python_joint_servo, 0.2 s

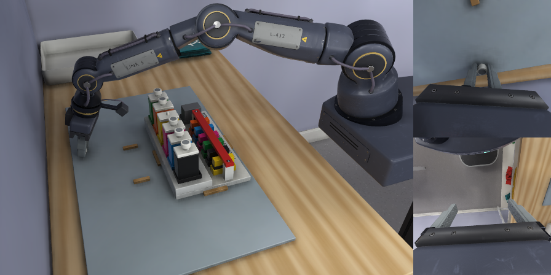R joints -57 19 -6 91 -10 86 53, 308 25 381, 0 0 -100, 0 100 0, 110. L joints 63 64 -36 28 31 58 -9, 281 850 26, 8 23 -97, -94 34 0, 20. Torso joints 562. Base. Camera -573 817 644, 76 -28 -59, -35 -94 0
right.servo_j([-0.995, 0.328, -0.109, 1.586, -0.183, 1.506, 0.925])
right.gripper.move(0.110)
left.servo_j([1.091, 1.123, -0.637, 0.493, 0.537, 1.020, -0.159])
left.gripper.move(0.020)
torso.move(0.562)
base.move(0.000, 0.000, 0.000)

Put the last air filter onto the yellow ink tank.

left.servo_j([1.075, 1.083, -0.639, 0.528, 0.530, 1.030, -0.165])
left.gripper.move(0.010)
